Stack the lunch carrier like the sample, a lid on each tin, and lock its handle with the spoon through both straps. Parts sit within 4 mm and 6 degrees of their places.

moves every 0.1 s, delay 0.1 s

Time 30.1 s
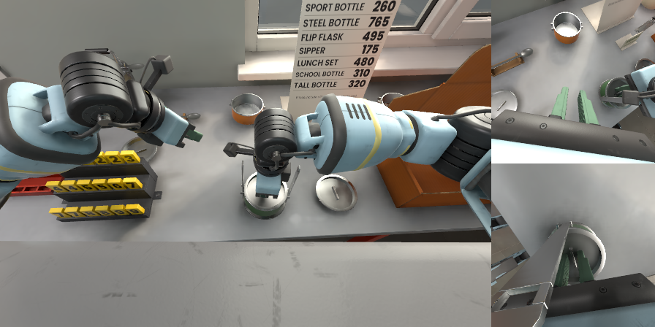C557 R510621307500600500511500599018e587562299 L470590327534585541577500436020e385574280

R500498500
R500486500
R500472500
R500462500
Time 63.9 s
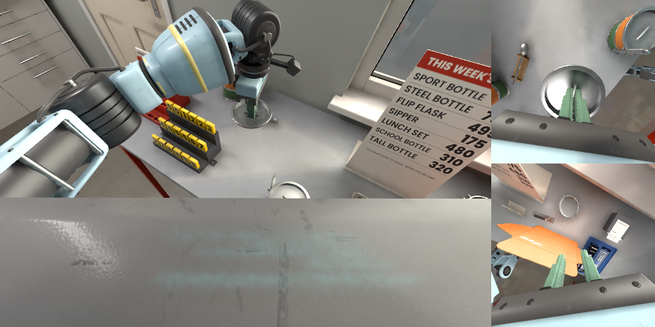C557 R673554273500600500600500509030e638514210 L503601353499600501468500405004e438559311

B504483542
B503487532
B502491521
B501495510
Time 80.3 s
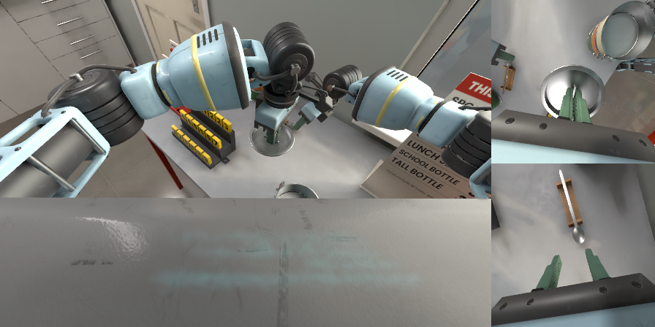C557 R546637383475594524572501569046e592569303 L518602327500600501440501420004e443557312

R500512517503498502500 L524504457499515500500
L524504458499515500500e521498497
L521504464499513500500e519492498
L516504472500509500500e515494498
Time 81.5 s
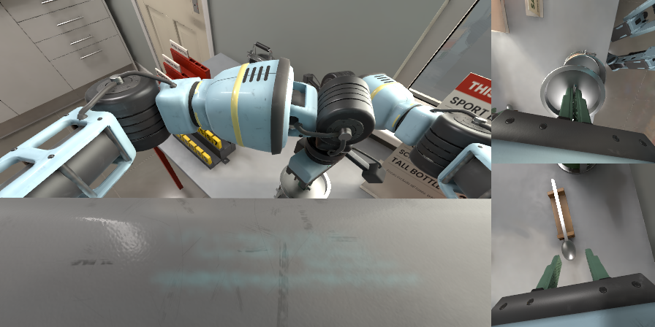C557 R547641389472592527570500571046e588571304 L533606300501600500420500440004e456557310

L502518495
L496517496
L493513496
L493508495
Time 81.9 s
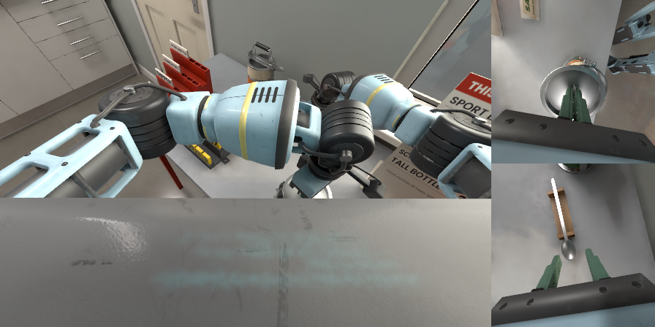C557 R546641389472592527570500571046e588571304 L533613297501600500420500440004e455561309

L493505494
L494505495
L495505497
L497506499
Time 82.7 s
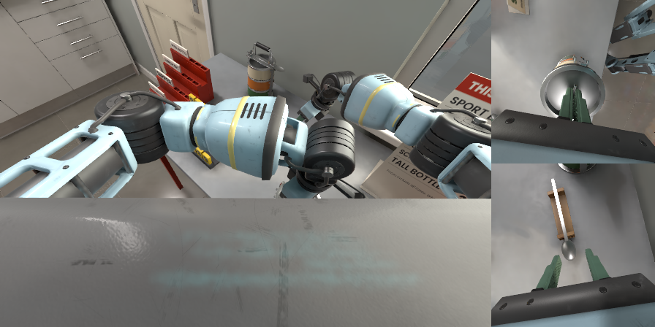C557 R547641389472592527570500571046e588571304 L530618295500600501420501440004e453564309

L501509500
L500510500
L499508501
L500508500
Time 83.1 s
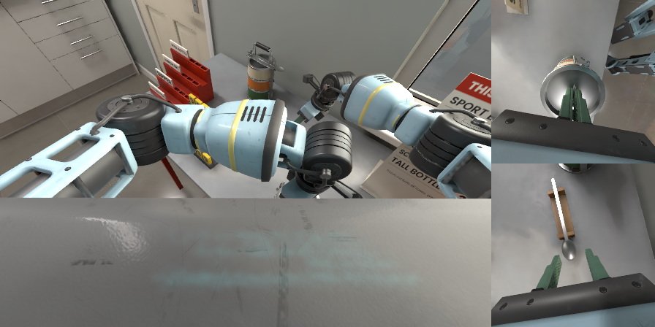C557 R547641389472592527570500571046e588571304 L530620295502600499420501440004e453565309

hold
hold
hold
L500504500
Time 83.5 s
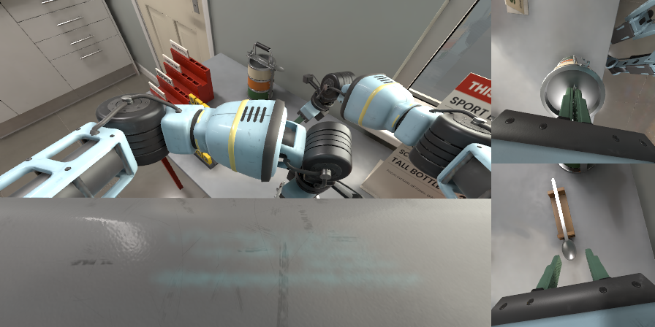C557 R547642389472592527570501571046e588571305 L531620295501600499420501440004e453565309

L500500501
L500499501
L500499501501500501514
hold
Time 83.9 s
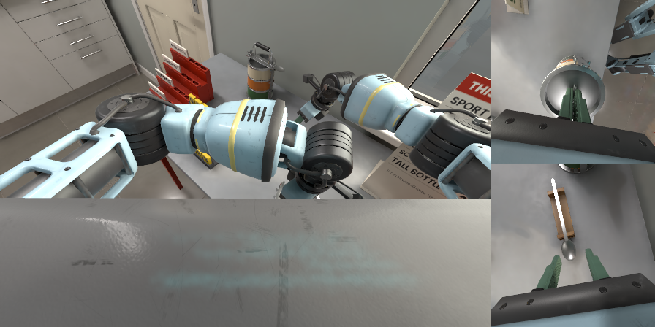C557 R546641389472592527570500571046e588571304 L530619295501600500420500440004e453564309

hold
hold
hold
hold
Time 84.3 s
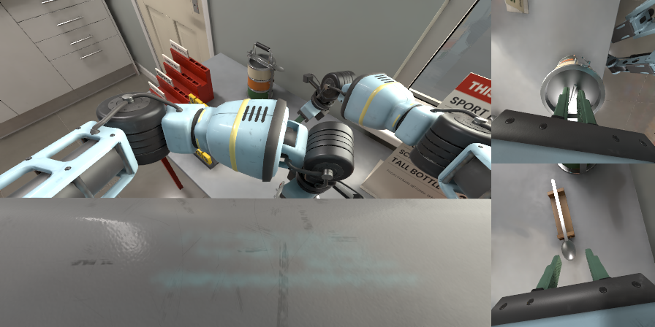C557 R546641389472592527570500571046e588571304 L530619295500600500420500440018e453564309

L500498500
L500490499
L500481499
L500475500
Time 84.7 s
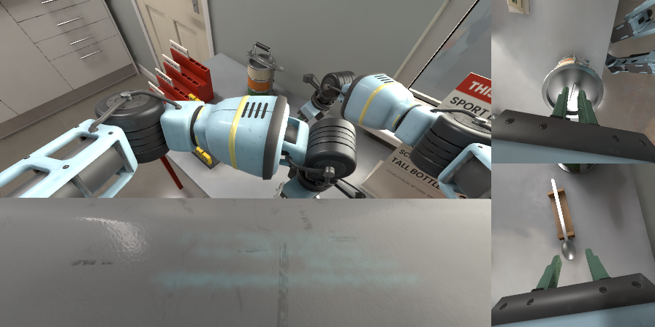C557 R546641389472592527570500571046e588571304 L530615295500600500420501440018e453562309

L500475500
L500484500
hold
hold
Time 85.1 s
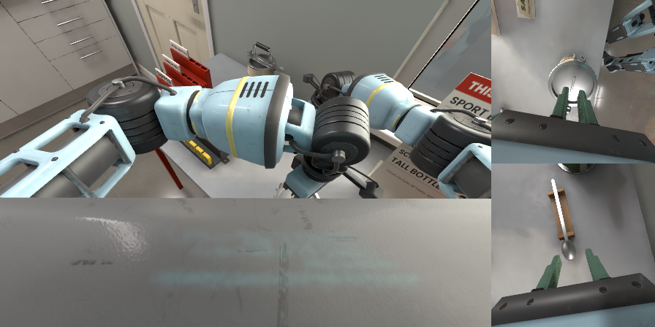C557 R546641389472592527570500571046e588571304 L530608295500600500420500440018e454558310

L500500500
R499501500
R495507501500499500500
R490514502
R489517502
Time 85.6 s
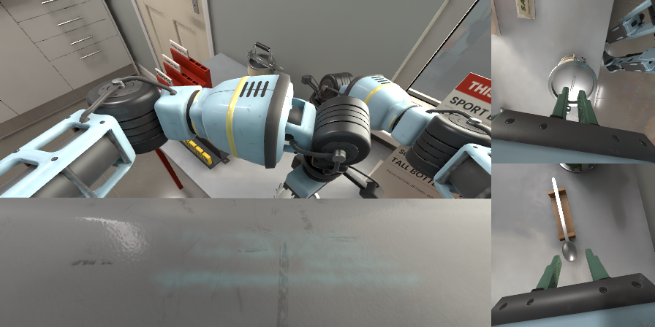C557 R544644390472592526569501572046e584573305 L530608295500600500420500440018e454558310

R491517502500499499500
R495515502
R498510501
R500505501
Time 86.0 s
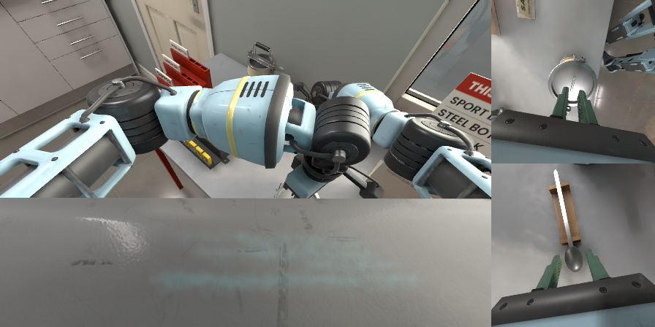C557 R542651390472593526569500573046e577575306 L530608295500600500420500440018e454558310

hold
hold
R500500500500500500460
R500500500500500500460
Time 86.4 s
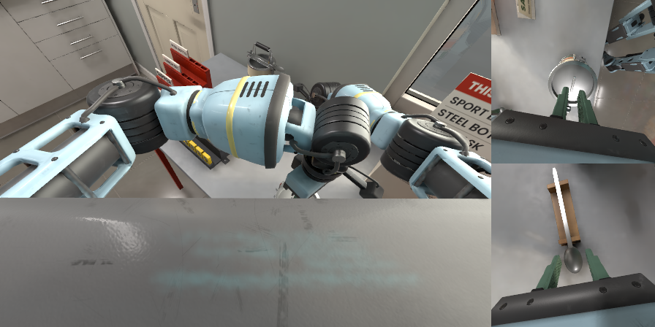C557 R542651390472592526569500573041e577575306 L530608295500600500420500440018e454558310

R500500500500500500460
hold
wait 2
R500490500 L490495503498494500500
R499478499500499500500 L479490507496488499500
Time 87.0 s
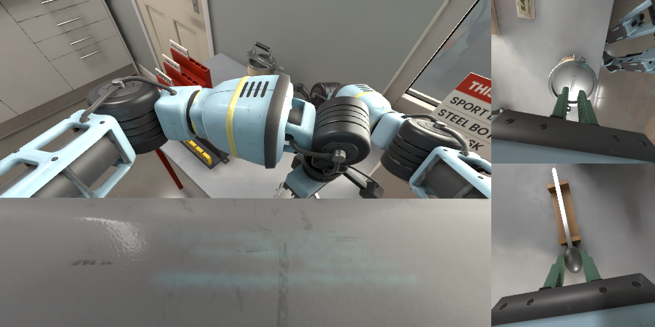C557 R542651390472592526569500573030e578575306 L530608295500600500421500439018e452558311

R496467493500496500500 L471490510495485499500
R491462484499492500500 L467493510494484499500
R488458477499490501500 L466495511494483499500
R486457472500489501500 L466495511495483498526e460508498
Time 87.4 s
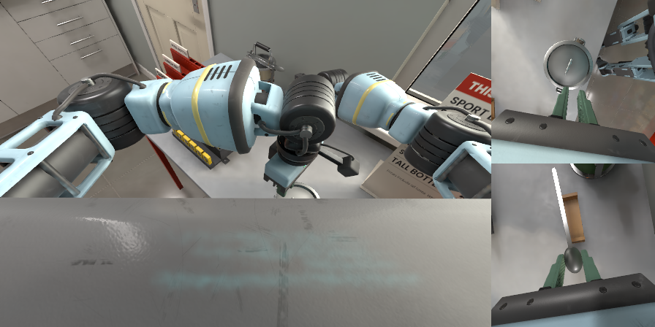C557 R539636386471593524563500578030e590568305 L517604300503600492437496422018e436559312

R484456470500489500500 L466496511495483498500
R483456469499489500500 L466496511495483498500
R483458469499488501500 L467496512495483497500
R483458468499488501500 L467496512495484497500
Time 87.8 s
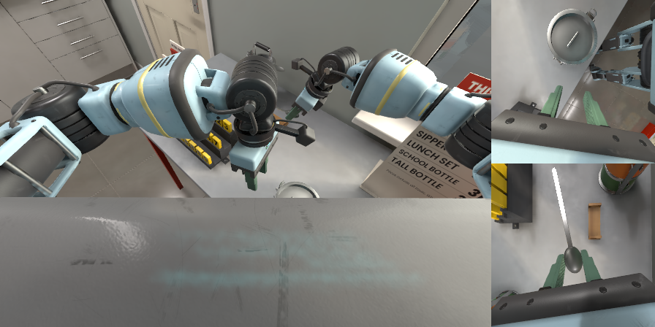C557 R532617373467592519549500587030e600560302 L502602305510599486460491409044e418562310

R483458468499489500500 L467496512495484497500
R482458468499489500500 L467496512496483496500
R482458468499488500500 L467497513496483496500
R482457467500488500500 L467497513496483496500
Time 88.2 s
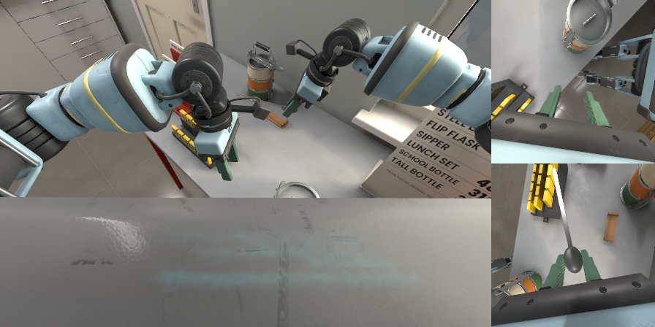C557 R525598358464592513533500594030e604552302 L487600311519597483483486402044e400563303

R483457467500489501500e502479502 L467496513497483496500
R483458469499489501500e499479503 L468496513497483495500
R485463472499489500500e496482503 L468497513497483495500
R487468476499491500500 L467496514498483495500
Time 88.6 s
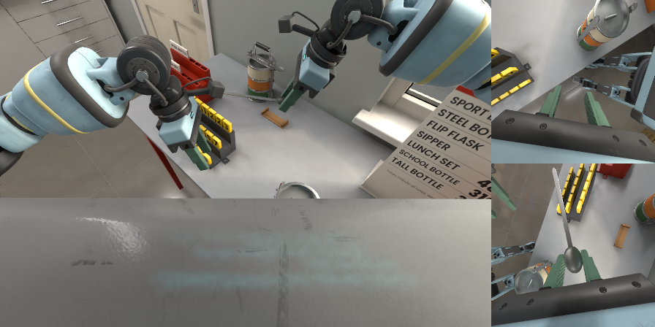C557 R518580344462592507517500599030e604544302 L473599316531594484508481402044e384563293

R492481486499495500500 L467496514498483495500
L468496514498484495500
L470496513499485495500
L473496512499486495500
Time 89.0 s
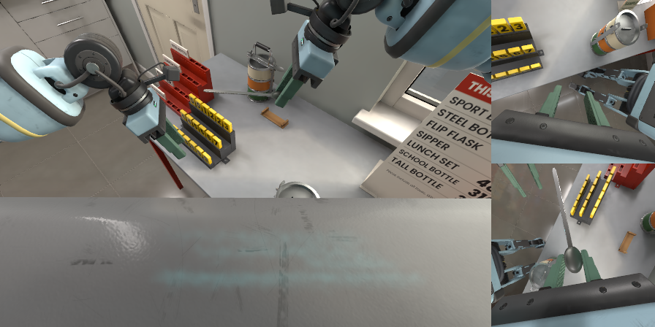C557 R515574339462593503510501599030e603542303 L458597323541591491531476408044e372562282

R500499500 L484497507499492497500
hold
hold
hold
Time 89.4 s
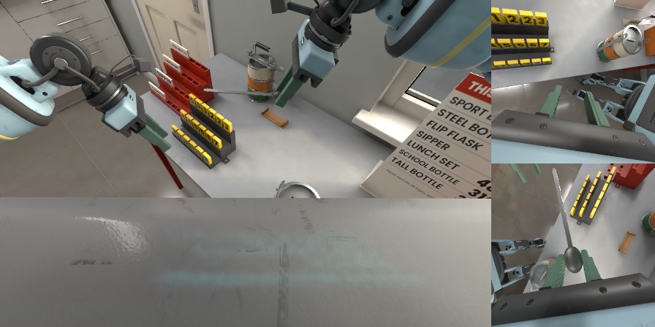C557 R515573339462593503510501599030e603542303 L453596325545589494539474412044e370561279

hold
B500500496
B500501489
L500500500 B500502482
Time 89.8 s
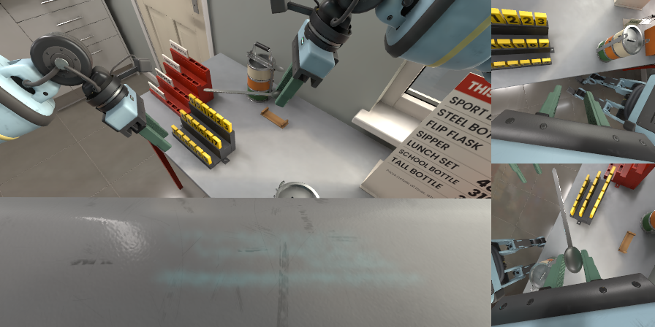C557 R515573339462593503510500599030e603542303 L453596325545589494539474412044e370561280

B499502475
B499503467
B499504460
B499504454
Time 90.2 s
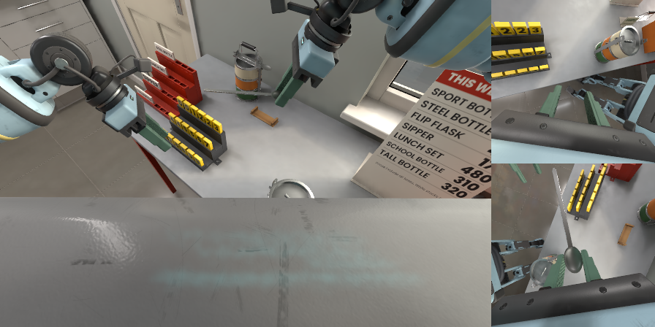C557 R515573339462592504510500599030e604542301 L452596325545589494539474412044e370561281

B499504448
B500505443
B500506438
B499506433
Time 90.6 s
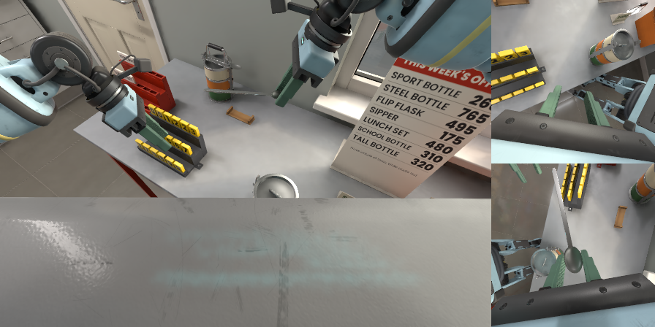C557 R515573339462592504510500599030e604542301 L452596325545589494539474412044e370561282

B499506428
L500500499501499500500 B499506425
B499506422
L500500500500500500500 B499507420
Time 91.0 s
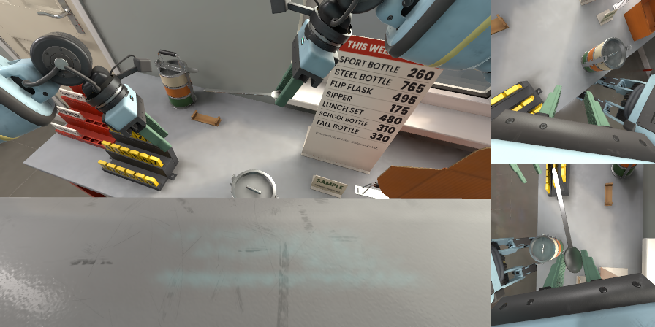C557 R515573339462592504510500599030e605542300 L452596325545589495540475412044e371561282

B499507419
B498507419
B498507418
B499507418
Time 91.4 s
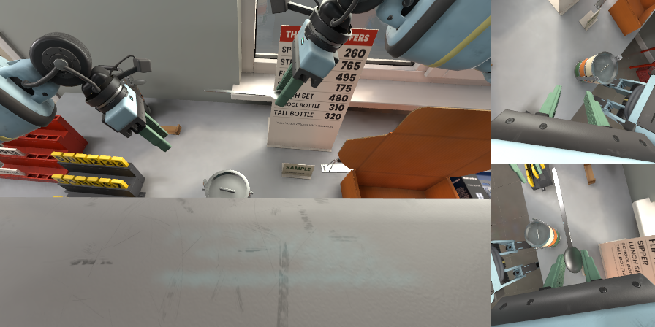C557 R515573339462592504510500599030e605542300 L452596325545589494539474412044e371561282

B499507420
B499507422
B499507424
L500500500 B499506428
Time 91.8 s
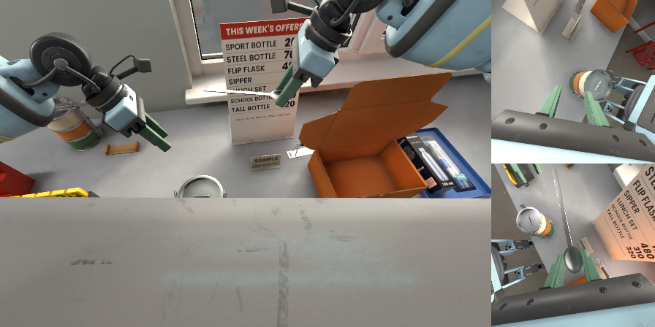C557 R515573339462592504510500599030e604542300 L452596325545589494539474412044e371561282

B499506432
B499506436
B499505441
B499504447
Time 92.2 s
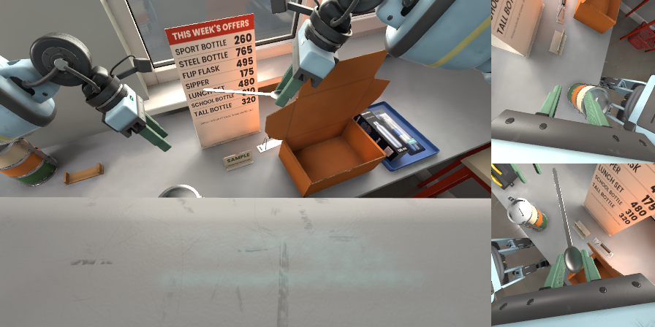C557 R515573339462592504510500599030e604542301 L452596325545589494539475412044e370561281

B500504453
B500504459
B499503466
B499502473
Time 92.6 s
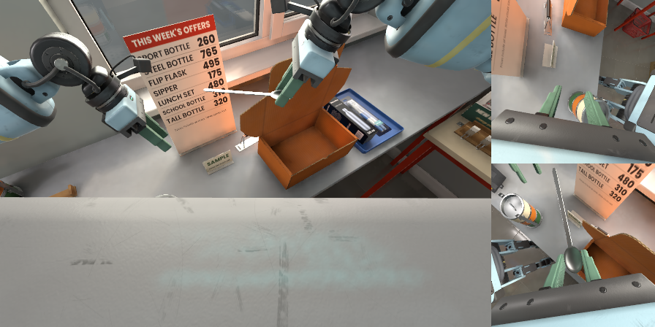C557 R515573339462592504510501599030e603542302 L452596325545589494539475412044e370561280

B500502480
B500501487
hold
hold
